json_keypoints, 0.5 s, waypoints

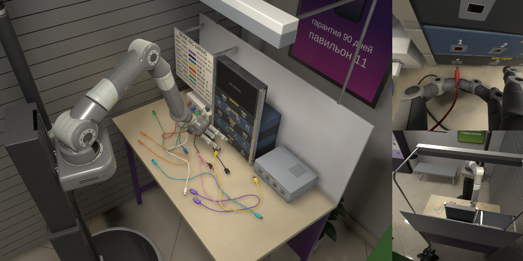R 690 243 43, 64 2 -77, 15 -98 11, 3, tips 0 -15 158, 30 107 171, 0 11 161, -30 94 177. Camera 146 -994 1338, 25 68 -69, 94 -35 0
{"arm": {"points": [613.1, 240.8, 134.6, 688.5, 253.9, 41.4, 692.0, 231.3, 44.0], "thumb": [0.0, -15.5, 158.0], "index": [30.3, 106.9, 170.8], "middle": [0.0, 10.9, 160.8], "ring": [-30.3, 93.9, 176.8]}}

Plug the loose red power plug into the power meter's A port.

{"arm": {"points": [625.2, 247.0, 136.6, 699.7, 256.4, 42.5, 703.0, 236.7, 45.2], "thumb": [0.0, -11.0, 154.6], "index": [30.3, 101.1, 173.7], "middle": [0.0, 4.3, 157.3], "ring": [-30.3, 93.8, 176.6]}}
